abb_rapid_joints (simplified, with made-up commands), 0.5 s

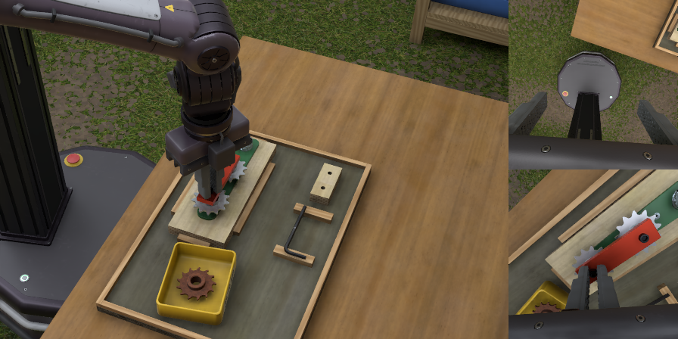R joints 76 76 -100 101 -67 -8 161, 400 -398 79, 0 0 -100, 72 69 0, 9. L joints 149 6 -120 127 -37 36 -148, 308 -9 314, 0 0 -100, 0 -100 0, 110. Torso joints 803. Camera 566 -1182 956, -9 68 -72, 99 14 1
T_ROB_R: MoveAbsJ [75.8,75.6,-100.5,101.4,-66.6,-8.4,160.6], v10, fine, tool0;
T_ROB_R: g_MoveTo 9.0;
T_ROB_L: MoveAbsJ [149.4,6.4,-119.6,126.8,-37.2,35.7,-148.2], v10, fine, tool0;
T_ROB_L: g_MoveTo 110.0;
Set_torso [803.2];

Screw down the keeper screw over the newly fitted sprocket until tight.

T_ROB_R: MoveAbsJ [75.8,75.6,-100.4,101.4,-66.6,-8.3,160.7], v10, fine, tool0;
T_ROB_R: g_MoveTo 23.9;
